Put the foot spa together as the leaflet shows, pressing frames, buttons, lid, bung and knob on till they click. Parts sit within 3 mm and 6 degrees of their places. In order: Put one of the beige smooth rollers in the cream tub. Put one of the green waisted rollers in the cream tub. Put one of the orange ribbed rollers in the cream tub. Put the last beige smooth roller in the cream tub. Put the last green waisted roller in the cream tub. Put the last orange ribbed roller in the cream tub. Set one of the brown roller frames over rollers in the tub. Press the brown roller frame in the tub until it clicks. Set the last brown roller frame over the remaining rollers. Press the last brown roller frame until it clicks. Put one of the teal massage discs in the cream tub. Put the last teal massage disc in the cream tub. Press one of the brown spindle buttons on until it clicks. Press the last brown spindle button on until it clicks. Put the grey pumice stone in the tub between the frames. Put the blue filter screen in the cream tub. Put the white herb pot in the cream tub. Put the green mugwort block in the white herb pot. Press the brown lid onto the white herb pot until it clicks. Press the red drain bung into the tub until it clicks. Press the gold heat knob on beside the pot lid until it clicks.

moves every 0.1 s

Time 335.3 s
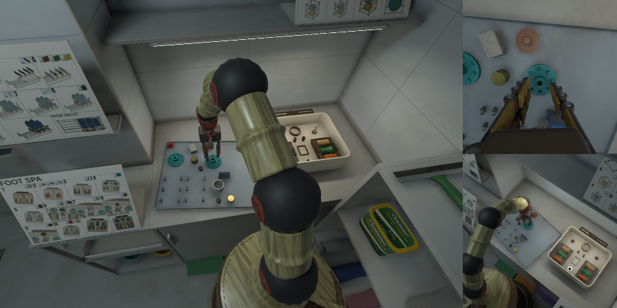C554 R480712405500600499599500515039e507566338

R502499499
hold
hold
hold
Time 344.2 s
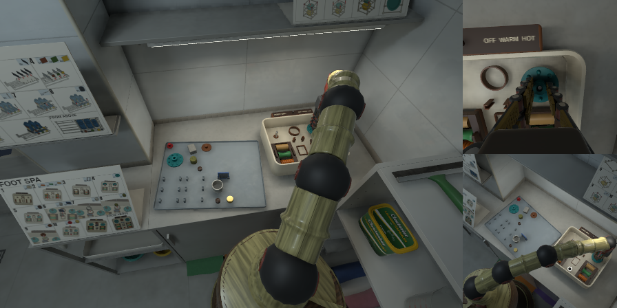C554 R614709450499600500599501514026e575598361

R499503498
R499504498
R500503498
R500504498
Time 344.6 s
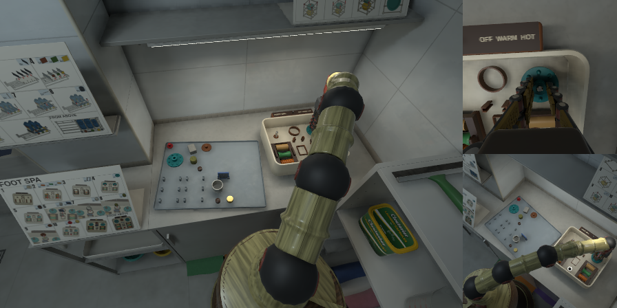C554 R614711450499600500599501514026e575599362

R500503499
R499502498
hold
hold
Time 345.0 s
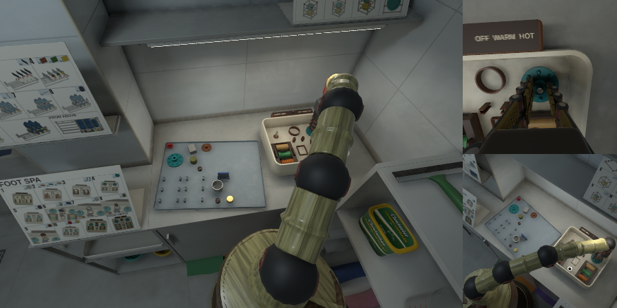C554 R614713450499600500599501514026e575600362

hold
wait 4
R500497498500500499510
R500497498500500499509
R499497499500500500500
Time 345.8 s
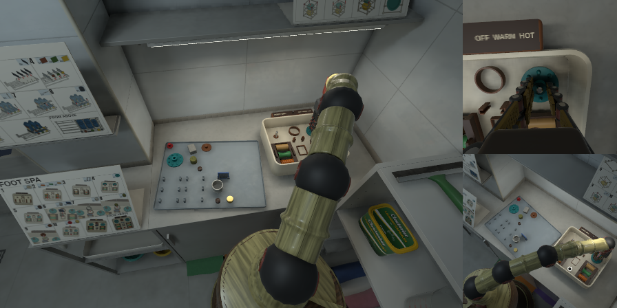C554 R614713450500600500599500514026e575599362

hold
hold
R500498498
R500494498
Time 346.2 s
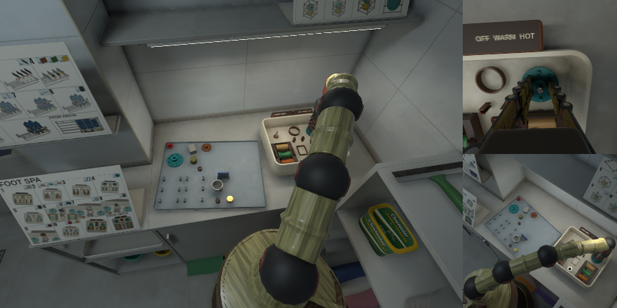C554 R614713450500600499599500514036e575600362

R499485498
R496473497
R489460496
R478456493500500500504
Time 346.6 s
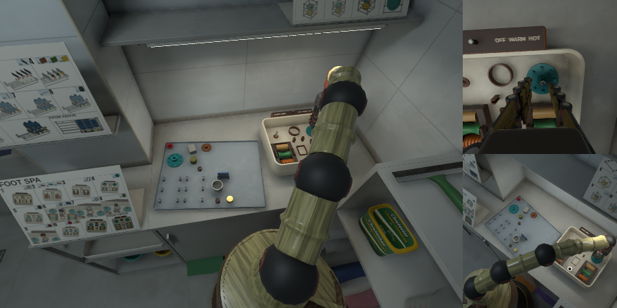C554 R611701449500600500599500514035e573593359

R464463491
R452477487
R446490487
R444497486
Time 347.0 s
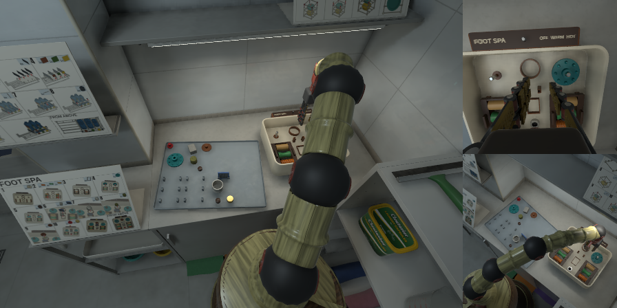C554 R592694445500600500599500514039e563579355

R444501486
R444500486
R444500486
R444500485
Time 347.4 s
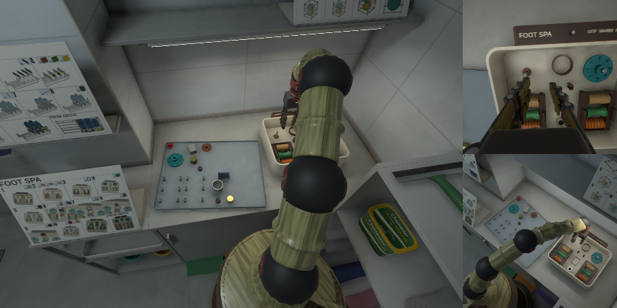C554 R569695440501600500599499514039e552572351

R444500485
R444500486
R444500486
R444500486
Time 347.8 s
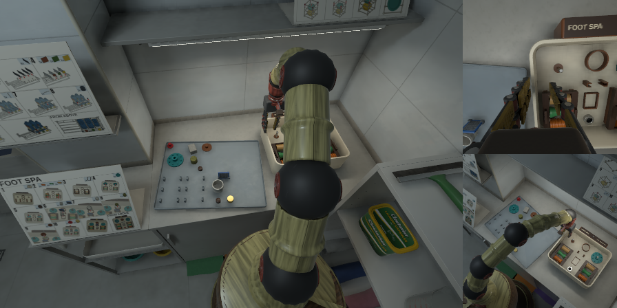C554 R546695434501600500599499514039e541567348

R444500486
R444500486
R444501486
R444500486
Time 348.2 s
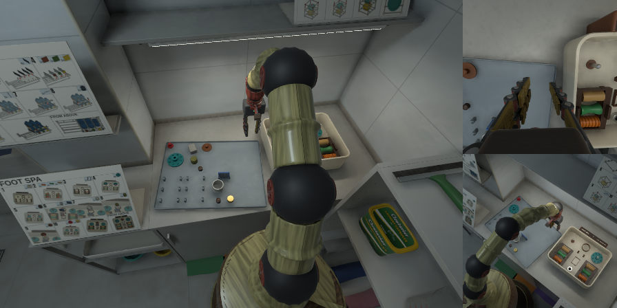C554 R524696429501600500599499514039e530564345

R444500485
R444500486
R444500486
R444500486
